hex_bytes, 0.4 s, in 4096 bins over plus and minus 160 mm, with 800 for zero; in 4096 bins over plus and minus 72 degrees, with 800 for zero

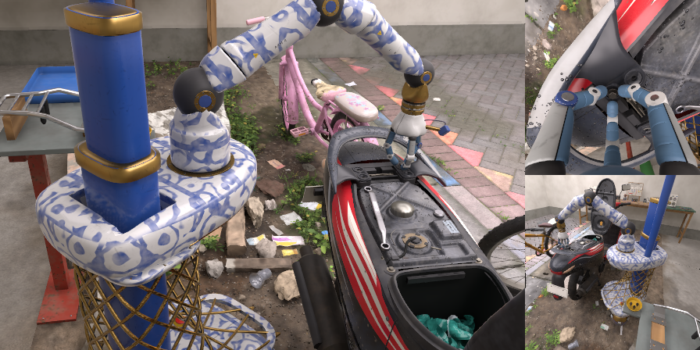R 403 653 1265, -1 100 0, -84 -1 -55, 20, tips 0 -18 146, 16 9 147, -16 9 147. Base. Camera 705, 1 49 87, 100 -3 0

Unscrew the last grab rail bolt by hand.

7FF7FF80B804802803EEE80081A8007D37E67EA8327DF7E8800800800
